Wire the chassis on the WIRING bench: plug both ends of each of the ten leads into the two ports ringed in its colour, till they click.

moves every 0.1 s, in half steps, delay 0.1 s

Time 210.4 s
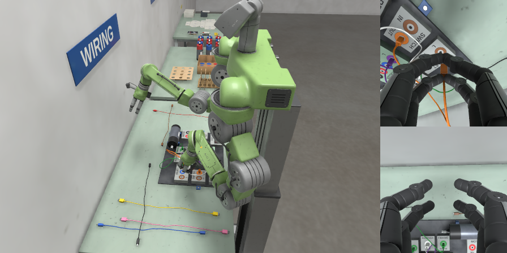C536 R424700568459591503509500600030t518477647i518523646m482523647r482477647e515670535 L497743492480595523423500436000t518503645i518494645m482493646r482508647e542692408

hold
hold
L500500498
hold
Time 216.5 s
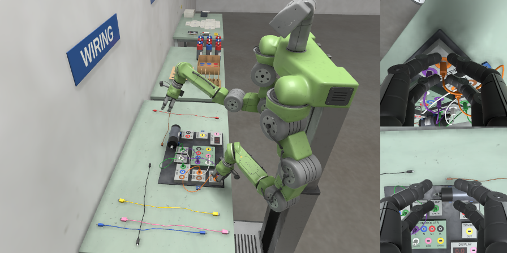C536 R469700572459591504509500600030t518477647i518523646m482523647r482477647e559670539 L540762495480595525423500436007t518512646i518489645m482488646r482512646e587698410

L502454498m500500501r500500501
L502446498m500501500r500499500
L502452500496498497500
L502466502491498494500t500503500i500497500m500498500r500502500
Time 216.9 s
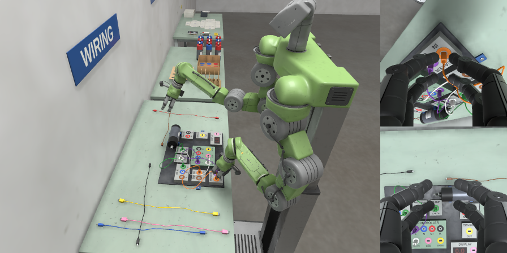C536 R469700572459591504509500600030t518477647i518523646m482523647r482477647e559670539 L541753494480595525423500436013t518514646i518486646m482485647r482515647e588696410

L502468502486496487500t500504500i500496500m500497500r500503500
L500464502481494482500r500503500
L499470504472492475500
L499478506467490470500
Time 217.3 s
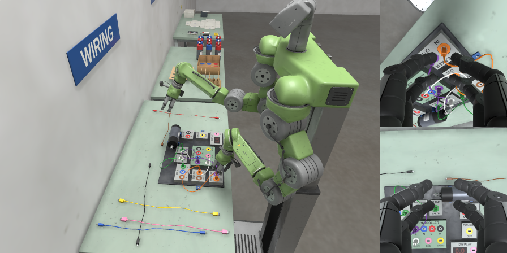C536 R469700572459591504509500600030t518477647i518523646m482523647r482477647e559670539 L541746494487598515425501434019t518518646i518483646m482483647r482517647e584694417

L497488506472492476500
L498494502483496485500
L502498498491498492500
hold
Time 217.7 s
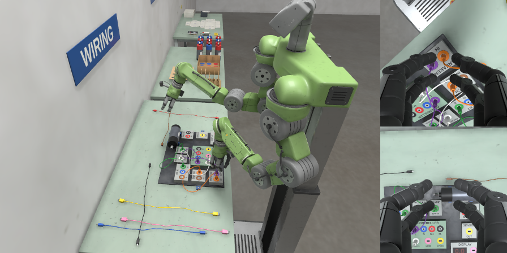C536 R468700572459591503509500600030t518477647i518523646m482523647r482477647e559670539 L541743495504600496429500430020t518518646i518482646m482482646r482518647e577690431

hold
hold
hold
hold
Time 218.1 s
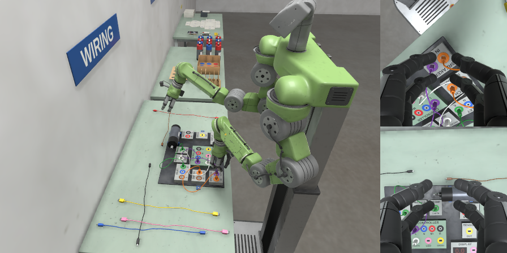C536 R469699572459591504509500600030t518477647i518523646m482523647r482477647e560670539 L541743495505600495429500430021t518518646i518482646m482482646r482518647e576690432

L500500500
L500500498
hold
hold
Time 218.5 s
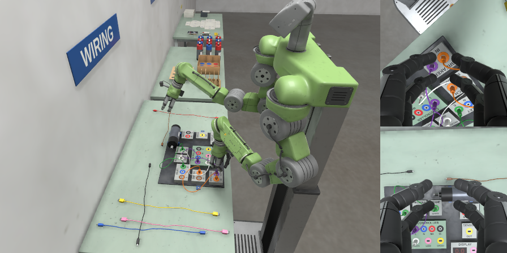C536 R469700572459591503509500600030t518477647i518523646m482523647r482477647e559670539 L541743495505600495429500430021t518518646i518482646m482482646r482518647e576690432

hold
B502498500
B509490500
B520480500
B530470500
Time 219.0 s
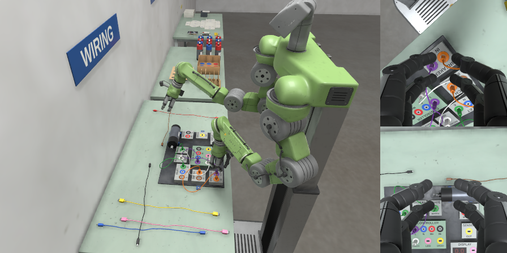C536 R468699573459591504509500600030t518477647i518523646m482523647r482477647e558670541 L540743496505600495429500430021t518518646i518482646m482482646r482518647e575690434

B537463500
B541458500
B543457500
B541458500
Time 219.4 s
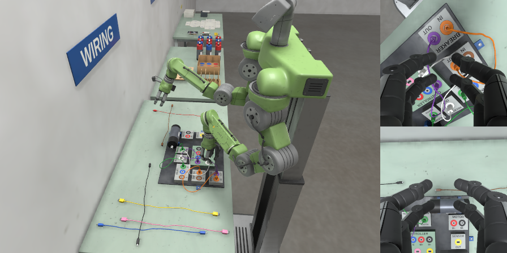C536 R457699587459591504509500600030t518477647i518523646m482523647r482477647e545670557 L529743510505600495429500430021t518518646i518482646m482482646r482518647e561690450

B536463500
B529471500
B520480500
B509490500
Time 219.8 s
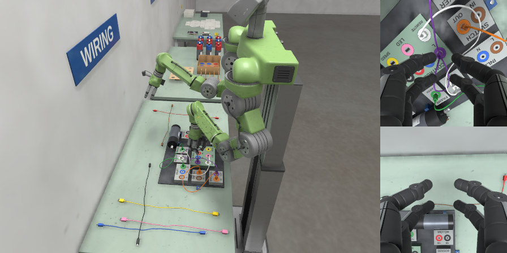C536 R439700608459591503509501600030t518477647i518523646m482523647r482477647e531670574 L511743531505600494429500430021t518518646i518482646m482482646r482518647e547690467

hold
hold
hold
hold
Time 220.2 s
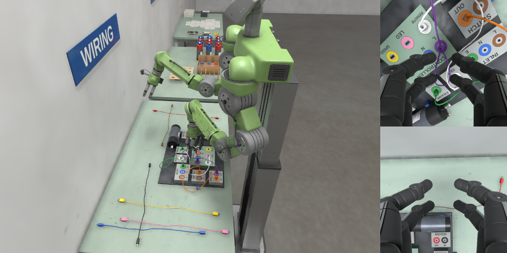C536 R438699610459591504509500600030t518477647i518523646m482523647r482477647e529670577 L510743532505600495429500430021t518518646i518482646m482482646r482518647e546690469

hold
hold
hold
hold
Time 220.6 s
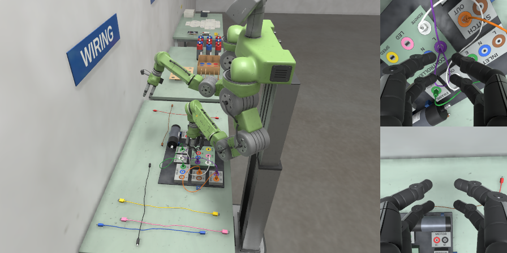C536 R438700610459591504509500600030t518477647i518523646m482523647r482477647e528670577 L510743532505600495429500430021t518518646i518482646m482482646r482518647e545690470

hold
L503476496495498495500
L500456500490496490500
L497452504486494485500
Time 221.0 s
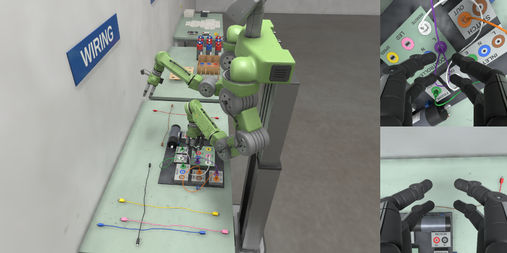C536 R438699610459591504509500600030t518477647i518523646m482523647r482477647e529670577 L510741532506600493429500429021t518518646i518482646m482482646r482518647e545688471

L497460504483494481500
L497468504481494480500
R502498498 L499474504483492481500
L502484500486494485500
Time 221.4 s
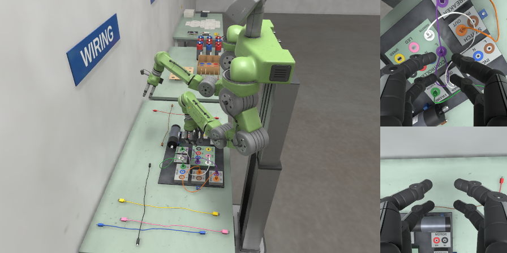C536 R437700610459591504509500600030t518477647i518523646m482523647r482477647e528670577 L509732533519597482432500426021t518518646i518482646m482482646r482518647e539678479

L503492496492498490500
L503498496
hold
hold
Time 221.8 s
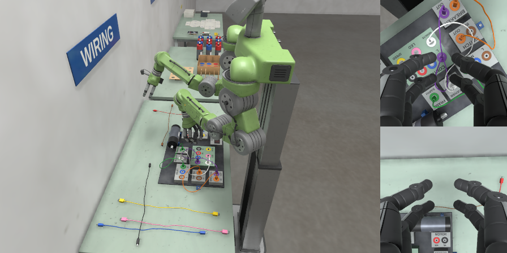C536 R438700610459591504509500600030t518477647i518523646m482523647r482477647e528670577 L509730533527593476434500425021t518518646i518482646m482482646r482518647e535672484

hold
B500499500
B500493500
B500481500
B500468500
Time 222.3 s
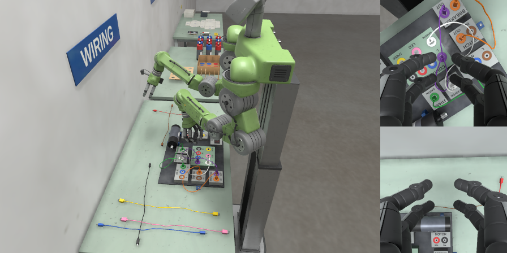C536 R438699610459591504509500600030t518477647i518523646m482523647r482477647e528670578 L509730534527593477434500425021t518518646i518482646m482482646r482518647e535672485

B501457500
B501451500
B500450500
B500454500
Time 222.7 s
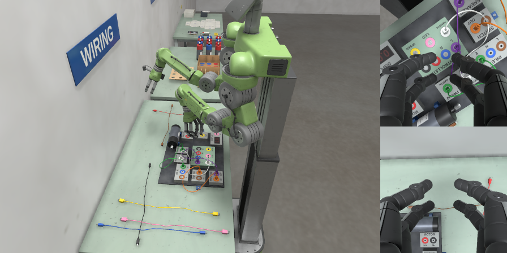C536 R439699627459591504509500600030t518477647i518523646m482523647r482477647e530670595 L511730550527593477434500424021t518518646i518482646m482482646r482518647e536672502

B500461500
B500472500
B500486500
hold
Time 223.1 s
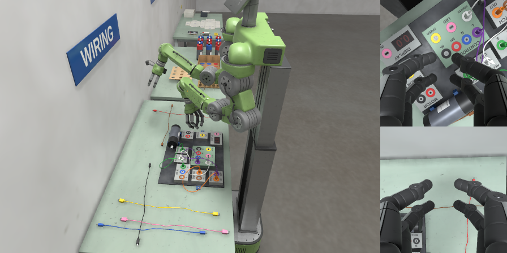C536 R440700646459591503509501600030t518477647i518523646m482523647r482477647e531670612 L512730569527593476434500425021t518518646i518482646m482482646r482518647e538672518

hold
hold
hold
hold
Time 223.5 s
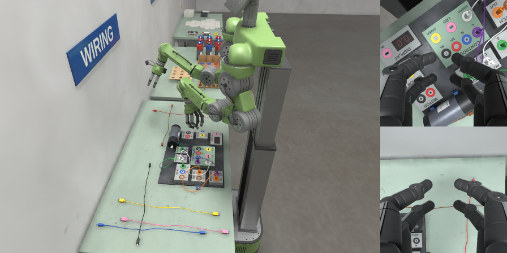C536 R440699644459591504509500600030t518477647i518523646m482523647r482477647e531670612 L512730568527593477434501425021t518518646i518482646m482482646r482518647e538672519

hold
hold
hold
hold
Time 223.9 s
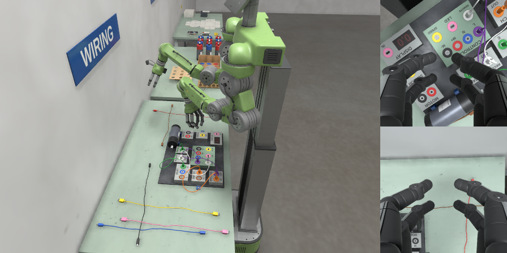C536 R440700646459591503509500600030t518477647i518523646m482523647r482477647e531670613 L512730569527593476434500425021t518518646i518482646m482482646r482518647e538672519

hold
R502504498 L502504498
R502518500e500518502 L502518500e500520502
R502534500e500534500 L502534500e500536500
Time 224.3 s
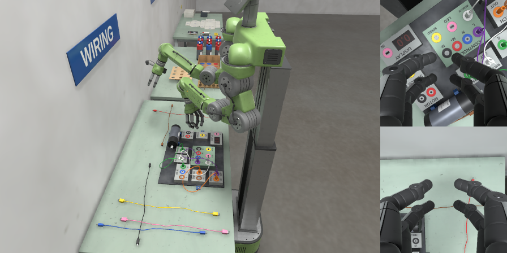C536 R440700645459591504509500600030t518477647i518523646m482523647r482477647e531670613 L512731569527593477434500425021t518518646i518482646m482482646r482518647e538672519

R502544498e500544500 L502544498e500544500
R502540498e500544500 L500542498e500542500
R503530496e498538502 L501534496e500536500
R503514496e496524501 L503516496
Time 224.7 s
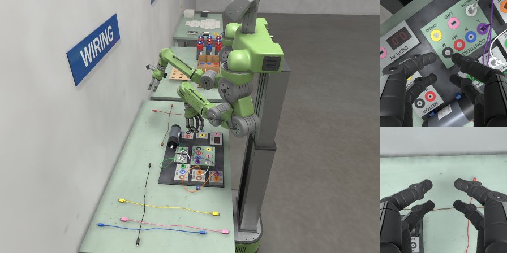C536 R440709646459591503509500600030t518477647i518523646m482523647r482477647e531679613 L512739569527593476434500425021t518518646i518482646m482482646r482518647e538681520

Re498506502 L502504498
R502498498
L502500498
hold
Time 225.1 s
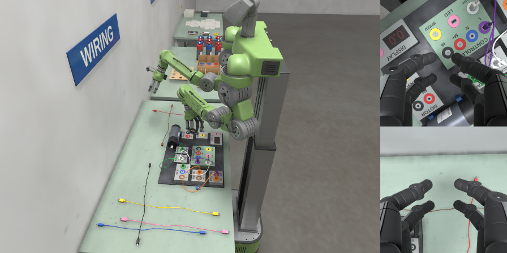C536 R440711646459591504509500600030t518477647i518523646m482523647r482477647e531682613 L512741569527593476434500425021t518518646i518482646m482482646r482518647e538683520

Lt500502500i500498500m500498500r500502500
L495496485505512505500t500505500i500495500m500495500r500505500
L483494468510526510500
L474494453514536513500
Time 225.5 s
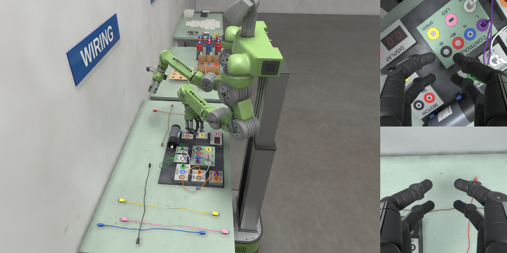C536 R440711646459591503509500600030t518477647i518523646m482523647r482477647e531682613 L511741568525594477432500427024t518520647i518480646m482480647r482520647e539684518

L470492444517544515500
L469492435518548513500
L470494431516548511500e536530446
Re498500500 L470494429515546507500e537520452
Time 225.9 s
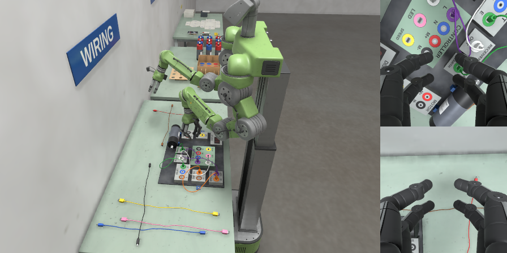C536 R440711645459591503509500600030t518477647i518523646m482523647r482477647e531682613 L504740555509598485411501455030t518523647i518477646m482477647r482523647e545692508

L473494426511546504500
L475494416504546503500e536508468
Re500494500 L479496407498546502500e537502476
Re500494500 L483496395487544502500e536504482
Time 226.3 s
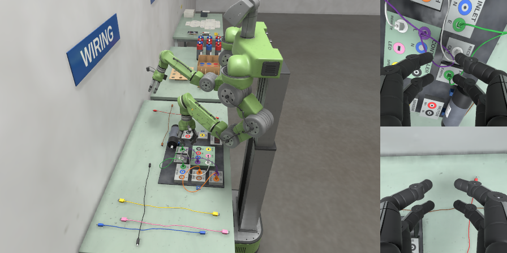C536 R440711645459591503509500600030t518477647i518523646m482523647r482477647e531681613 L497739538502600490401501487030t518523647i518477646m482477647r482523647e554695498

L487500384477542502500
L494500377467536502500
L502504376458526505500
L510506378450514507500
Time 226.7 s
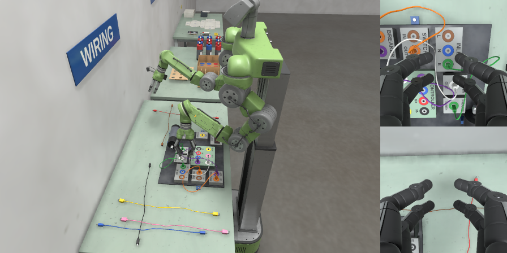C536 R440711645459591504509500600030t518477647i518523646m482523647r482477647e531681613 L495739513496596474401500515030t518523647i518477646m482477647r482523647e562698495

L516508381446504508500
L520512390443494510500e535518478
L523514398441486510500
L525516409442480506500
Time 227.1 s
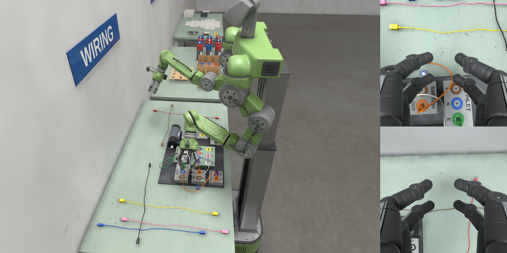C536 R440711645459591504509500600030t518477647i518523646m482523647r482477647e531681613 L498740488491579440401500515030t518523647i518477646m482477647r482523647e570704491

L525518417446474504500
L525518421449470503500
L526520424451464499500
L528524426458460496500
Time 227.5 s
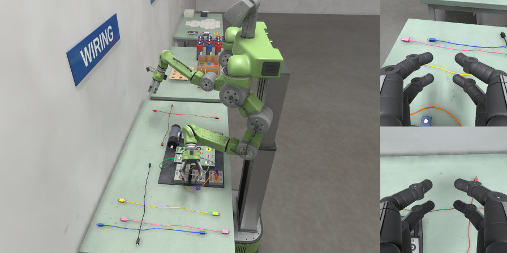C536 R440711645459591504509500600030t518477647i518523646m482523647r482477647e531681613 L504743469505551414400501495030t518523647i518477646m482477647r482523647e572707491

L528526424463456493500
L530526424471450493500
L530526424477446494500
L532528427485444495500
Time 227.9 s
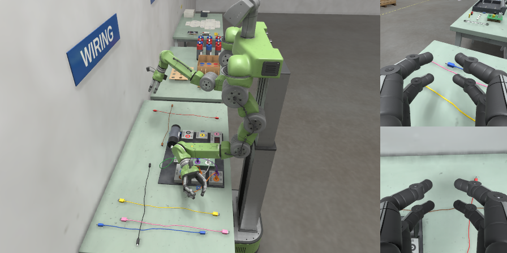C536 R440711645459591504509500600030t518477647i518523646m482523647r482477647e531681613 L511748453538528412408501460030t518523647i518477646m482477647r482523647e564712499

L533528429491444496500
L537526432496444499500
L539526434502444502500
L540528438503442505500
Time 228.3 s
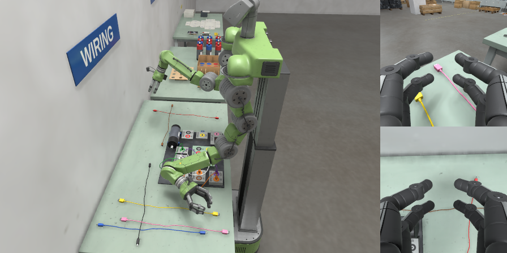C536 R440711645459591504509500600030t518477647i518523646m482523647r482477647e532681613 L520753438572522434432500426030t518523647i518477646m482477647r482523647e547714501

L541528443503442507500
L542528447502444509500
Re498502500 L544528451504446511500e438460415
L536522462502456511500e453458424
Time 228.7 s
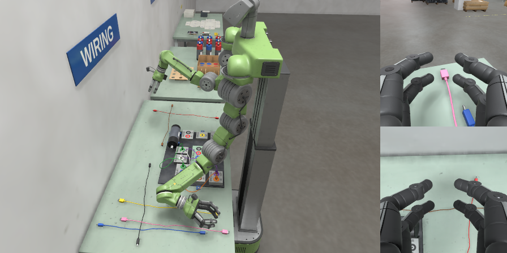C536 R440711645459591504509500600030t518477647i518523646m482523647r482477647e532681613 L530760427592526470469500405030t518523647i518477646m482477647r482523647e531712489

L522512478501472508500
L512506490499488506500
hold
L500498502500500502500
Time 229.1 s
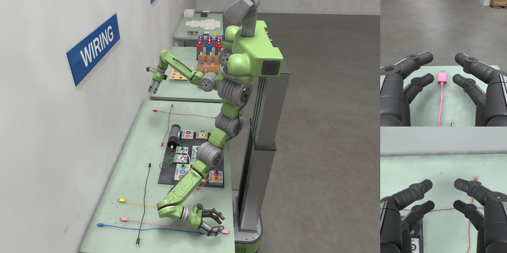C536 R440711645459591504509500600030t518477647i518523646m482523647r482477647e532681613 L535763423594531487487500401030t518523647i518477646m482477647r482523647e525706478

L500498502
L500500500500500500500t500499500i500501500m500502500r500498500
L506514499t500495500i500505500m500505500r500495500
L514530501500502500500
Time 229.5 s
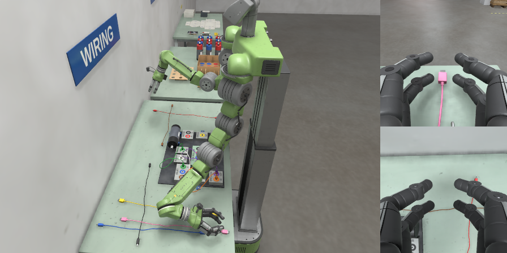C536 R440711645459591504509500600030t518477647i518523646m482523647r482477647e532681613 L534763423594531487487500401029t518523647i518477646m482478647r482522647e525706477

L514534503t500497499i500504499m500504499r500495499
L508532501t500489496i500517494m500517494r500483494
L504524501t500499500i500501500m500500501r500501500
L502516502m500496502r500504502
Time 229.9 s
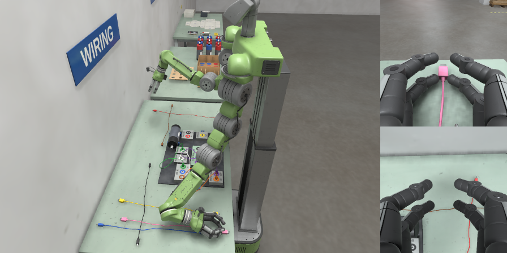C536 R440711645459591504509500600030t518477647i518523646m482523647r482477647e532681613 L536770423594530487486500401009t518513644i518489644m482489644r482510644e524708476

L500508502t500505502r500508503
hold
hold
Lm500496500r500503500
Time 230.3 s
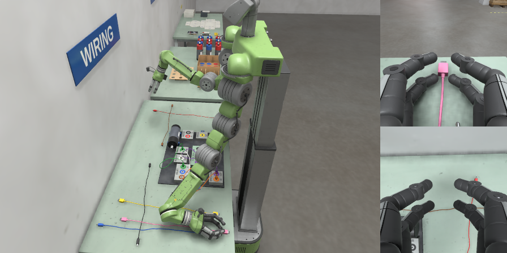C536 R440711645459591504509500600030t518477647i518523646m482523647r482477647e532681613 L536772424594531486486500401019t518518646i518483646m482484646r482516646e523707475

Lr500504500
L502498500m500496501r500504501
L500494500500500500500m500496501
L502492500500502500500m500497501r500503501
L506496503500504500500m500500501r500500501
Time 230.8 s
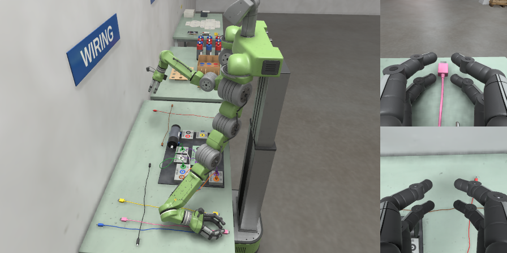C536 R440711645459591504509500600030t518477647i518523646m482523647r482477647e532681613 L536771423594531486486500401019t518518646i518483646m482481647r482519647e523707475

L508502503m500501500r500499500
L504504501
L502504500m500502499
hold
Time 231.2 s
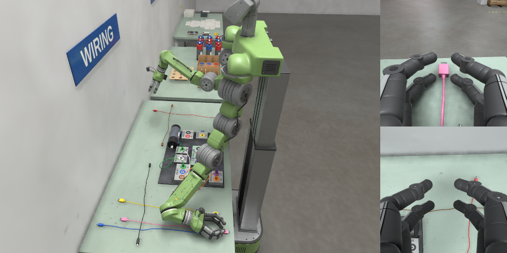C536 R440711645459591504509500600030t518477647i518523646m482523647r482477647e532681613 L537771424594530485484500401019t518518646i518483646m482481647r482519647e524708477

L502502500r500499499
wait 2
Lm500501500r500499500
L502500500t500499500i500501500m500502500
Lt500496500i500504500m500505500r500496500
Lt500496500r500495500
Lt500496500i500504500m500505500r500495500
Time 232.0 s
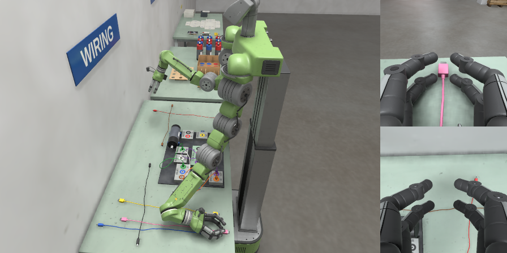C536 R440711645459591504509500600030t518477647i518523646m482523647r482477647e532681613 L537771424594530485484500401015t518515646i518485646m482484647r482517647e524708476

Lt500496500i500504500m500505500r500495500
Lt500496500i500504500m500505500r500495500
Lt500496501i500504501m500506500r500494500
Lt500496500i500504500m500506499r500494499
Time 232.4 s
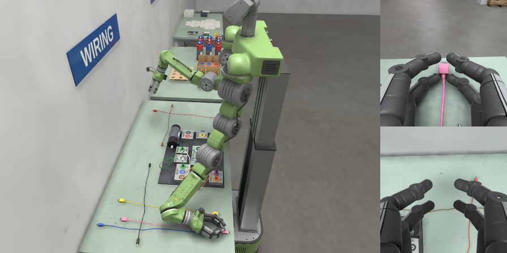C536 R440711645459591504509500600030t518477647i518523646m482523647r482477647e532681613 L537771424594530485484500401005t518511646i518489646m482488647r482512647e524708476

Lt500495500i500505500m500506499r500494499
Lt500498499i500503499m500504498r500496498
Lt500487493i500519490m500522489r500478489
L502500500t500474483i500537473m500540472r500460472
Lt500467475i500545460m500549457r500451458
Lt500474481i500537470m500544466r500456467
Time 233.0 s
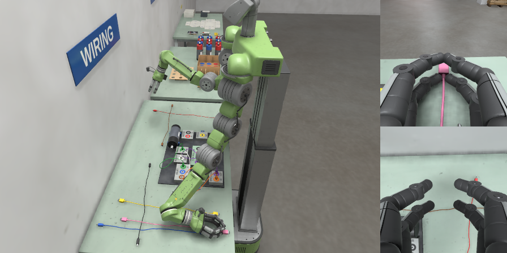C536 R440711645459591504509500600030t518477647i518523646m482523647r482477647e532681613 L537771424594530485484500401000t518505645i518495645m482490647r482511647e524708476

Lt500480487i500529479m500537475r500463475
Lt500487492i500521487m500529483r500471483
L502494502t500494496i500512493m500520490r500480490
L502484502t500501499i500501499m500511496r500490496
L502470500t500503500i500497500m500507497r500493497
L504460501
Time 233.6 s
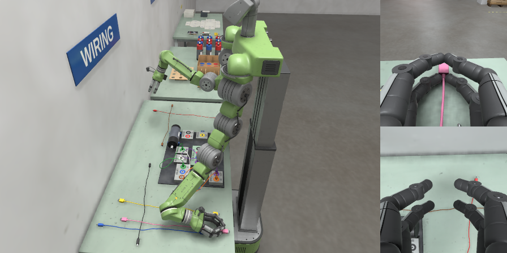C536 R440711645459591504509500600030t518477647i518523646m482523647r482477647e532681613 L536769424594531485484500401000t518507645i518494645m482490647r482511647e525708477

L502466500499492504500
L502480498501482508500t500488494i500516491m500523487r500477488
L501484496501470514500t500474483i500536474m500542469r500458469
L499482496500456520500t500468475i500543461m500551453r500449454
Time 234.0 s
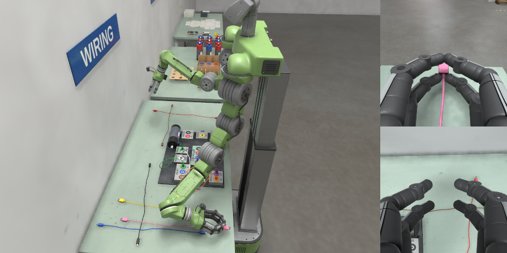C536 R440711645459591504509500600030t518477647i518523646m482523647r482477647e532681613 L537763424593535493492500400000t518506644i518495643m482490647r482511647e527707478

L500478498497448526500t500474481i500536471m500546463r500454463
L502478498495448526500t500481487i500528480m500540472r500460472
L502478500493448525500t500487492i500520487m500532480r500467480
L502478502491448525500t500494496i500511494m500524487r500476487
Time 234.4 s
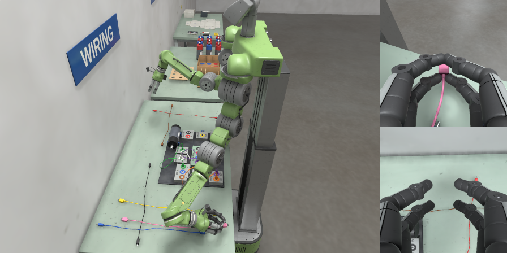C536 R440711645459591504509500600030t518477647i518523646m482523647r482477647e532681613 L536760424582551524529499404000t518505643i518496643m482490647r482511647e525696467

L501476504489446524500t500500499i500502499m500515493r500486493
L499478504488446522500t500505501i500494503m500507497r500493497
L497478504484448519500
L499478506485448517500t500500499i500501500m500512495r500488495e536484505
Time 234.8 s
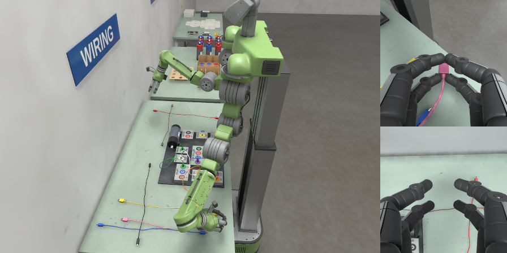C536 R440711645459591504509500600030t518477647i518523646m482523647r482477647e532681613 L535756425557567547564500423000t518509643i518493644m482490647r482511647e529684460

L499476508483446517500t500482490i500525483m500533479r500466479
L499476508481446515500t500468478i500542463m500548458r500451459
L497476508480448511500t500469477i500540461m500552451r500448452e533488529
L495476507480448509500t500476483i500534472m500547461r500453462e532502536
